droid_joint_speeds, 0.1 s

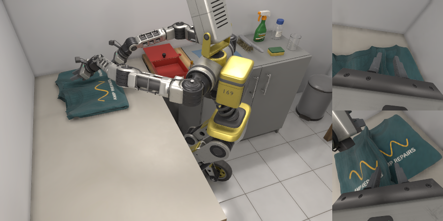R joints 86 16 -94 68 69 -42 -149, 656 13 895, 59 39 -70, 52 -85 -3, 38. L joints 90 9 -113 41 49 -47 -88, 768 176 908, 81 25 -53, 41 -89 19, 33. Torso joints 337. Base. Camera -251 988 1748, 35 -65 -68, -88 -47 -1

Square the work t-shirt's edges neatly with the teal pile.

[0.11, 0.11, 0.05, 0.18, -0.04, -0.08, 0.05, 0.63, 0.20, 0.09, 0.08, 0.30, 0.21, -0.40, -0.19, 0.70, 0.003, 0.000, 0.000, 0.00]
